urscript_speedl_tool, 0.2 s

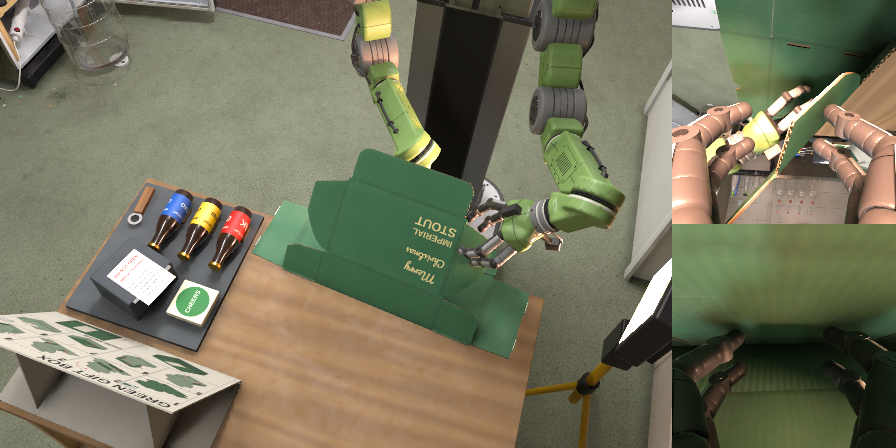R 93 1120 646, -27 61 -75, 94 -1 -35, 70, tips 18 -43 146, 18 43 146, -18 45 147, -18 -46 147. L 262 1003 643, -60 77 22, -31 4 -95, 63, tips 18 43 146, 18 -36 146, -18 -36 146, -18 37 147. Base. Camera 1910, 0 83 56, 100 1 0

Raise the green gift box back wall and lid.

speedl(in_tool([0.000, 0.000, 0.000, 0.00, 0.00, 0.00]), a=5) # right
rq_move(99) # right
set_thumb([0.000, 0.000, 0.000]) # right
set_index([0.000, 0.000, 0.000]) # right
set_middle([0.000, 0.000, 0.000]) # right
set_ring([0.000, 0.000, 0.000]) # right
speedl(in_tool([-0.013, 0.017, -0.006, -0.06, -0.06, -0.04]), a=5) # left
rq_move(114) # left
set_thumb([0.000, 0.005, -0.001]) # left
set_index([0.000, 0.000, 0.000]) # left
set_middle([0.000, 0.000, 0.000]) # left
set_ring([0.000, 0.000, 0.000]) # left
set_base([0.000, 0.000, 0.00])
